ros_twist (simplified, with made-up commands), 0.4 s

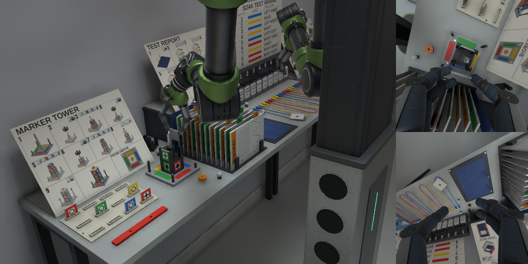R 329 -517 263, 29 -11 -95, 34 94 0, 50, tips 0 -34 145, 12 33 146, -12 33 146. L 506 -34 150, 0 17 -99, 97 25 4, 29, tips 0 24 145, 12 -27 147, -12 -16 145. Base. Camera -380 841 715, 60 -68 -43, -77 -64 -6

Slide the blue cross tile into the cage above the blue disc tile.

right_twist: {linear: {x: 0.000, y: 0.000, z: 0.000}, angular: {x: 0.00, y: 0.00, z: 0.00}}
right_gripper: {position: 0.049}
right_thumb: {thumb_x: 0.000, thumb_y: 0.000, thumb_z: 0.000}
right_index: {index_x: 0.000, index_y: 0.000, index_z: 0.000}
right_middle: {middle_x: 0.000, middle_y: 0.000, middle_z: 0.000}
left_twist: {linear: {x: -0.001, y: 0.002, z: -0.010}, angular: {x: 0.00, y: 0.03, z: -0.06}}
left_gripper: {position: 0.014}
left_thumb: {thumb_x: 0.000, thumb_y: 0.000, thumb_z: 0.000}
left_index: {index_x: 0.000, index_y: 0.002, index_z: -0.001}
left_middle: {middle_x: 0.000, middle_y: 0.000, middle_z: 0.000}
cmd_vel: {linear: {x: 0.000, y: 0.000}, angular: {z: 0.000}}
